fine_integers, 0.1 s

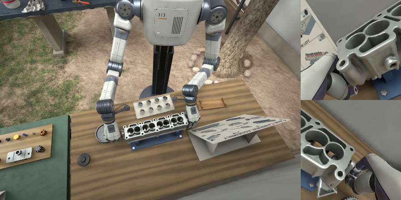R 622 -260 89, 0 0 -100, 96 28 0, 0, tips 18 45 123, 22 53 126, 7 46 124, -12 47 122, -27 50 110. L 509 150 50, 17 -5 -98, -93 -33 -15, 18, tips 15 -26 124, 21 -65 125, 4 -53 125, -12 -51 122, -28 -53 110. Base. Camera 854 -77 950, -49 -1 -87, -4 100 1
62233,-26009,8880,-18813,-25116,42,0,1751,4482,12269,2224,5278,12625,720,4593,12420,-1237,4722,12196,-2723,4950,10956,50889,14957,5015,-24976,17861,-2659,1755,1489,-2637,12430,2125,-6499,12546,360,-5284,12512,-1229,-5148,12152,-2766,-5275,10960,0,0,0

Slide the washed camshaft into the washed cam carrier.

62150,-26075,9246,-18804,-25136,10,0,2043,7570,10473,1848,2911,11477,526,3915,11906,-1237,4715,12197,-2729,4943,10956,50792,14966,5072,-24961,17852,-2668,0,1690,-4904,11730,2025,-5345,12196,468,-4967,12260,-1230,-5478,12155,-2772,-5632,10961,0,-4,-1
